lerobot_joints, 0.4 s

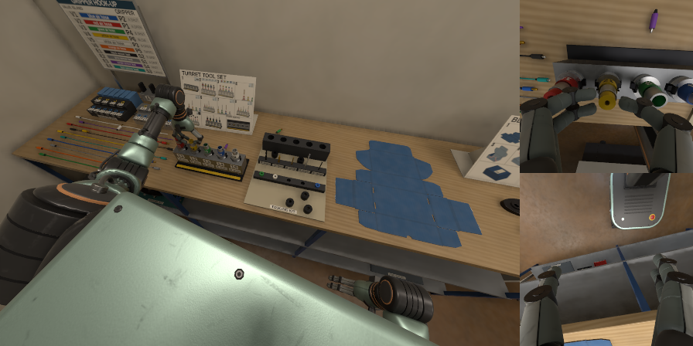R joints -36 10 135 8 -98 -83, 226 -257 47, 1 0 -100, 1 100 0, 126, tips 0 -75 146, 12 74 147, -12 74 147. L joints 22 45 76 40 -102 90, 491 545 149, 0 3 -100, 18 -98 -3, 28, tips 0 24 131, 12 -20 131, -12 -20 131. Torso joints 869. Base. Head 24 57. Camera 116 31 737, 50 23 -84, 41 -91 0
{"right_j1.pos": -36.1, "right_j2.pos": 10.1, "right_j3.pos": 134.9, "right_j4.pos": 8.2, "right_j5.pos": -97.7, "right_j6.pos": -82.5, "right_grip.pos": 100, "right_thumb_x.pos": 0.0, "right_thumb_y.pos": -74.9, "right_thumb_z.pos": 145.6, "right_index_x.pos": 11.5, "right_index_y.pos": 73.8, "right_index_z.pos": 146.7, "right_middle_x.pos": -11.5, "right_middle_y.pos": 73.8, "right_middle_z.pos": 146.7, "left_j1.pos": 22.3, "left_j2.pos": 44.8, "left_j3.pos": 76.3, "left_j4.pos": 39.8, "left_j5.pos": -102.0, "left_j6.pos": 90.0, "left_grip.pos": 22, "left_thumb_x.pos": 0.0, "left_thumb_y.pos": 24.5, "left_thumb_z.pos": 130.6, "left_index_x.pos": 11.5, "left_index_y.pos": -20.5, "left_index_z.pos": 130.6, "left_middle_x.pos": -11.5, "left_middle_y.pos": -20.0, "left_middle_z.pos": 131.2, "t1.pos": 868.8, "forward.pos": 0.0, "left.pos": 0.0, "turn_left.pos": 0.0, "pan.pos": 24.3, "tilt.pos": 56.7}

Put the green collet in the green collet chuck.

{"right_j1.pos": -36.1, "right_j2.pos": 10.1, "right_j3.pos": 134.9, "right_j4.pos": 8.2, "right_j5.pos": -97.7, "right_j6.pos": -82.5, "right_grip.pos": 100, "right_thumb_x.pos": 0.0, "right_thumb_y.pos": -74.9, "right_thumb_z.pos": 145.6, "right_index_x.pos": 11.5, "right_index_y.pos": 73.6, "right_index_z.pos": 146.8, "right_middle_x.pos": -11.5, "right_middle_y.pos": 73.6, "right_middle_z.pos": 146.8, "left_j1.pos": 22.6, "left_j2.pos": 45.2, "left_j3.pos": 76.8, "left_j4.pos": 40.3, "left_j5.pos": -102.7, "left_j6.pos": 90.2, "left_grip.pos": 22, "left_thumb_x.pos": 0.0, "left_thumb_y.pos": 22.9, "left_thumb_z.pos": 129.3, "left_index_x.pos": 11.5, "left_index_y.pos": -22.6, "left_index_z.pos": 130.5, "left_middle_x.pos": -11.5, "left_middle_y.pos": -22.4, "left_middle_z.pos": 131.1, "t1.pos": 868.8, "forward.pos": 0.0, "left.pos": -0.1, "turn_left.pos": 0.0, "pan.pos": 24.2, "tilt.pos": 56.7}
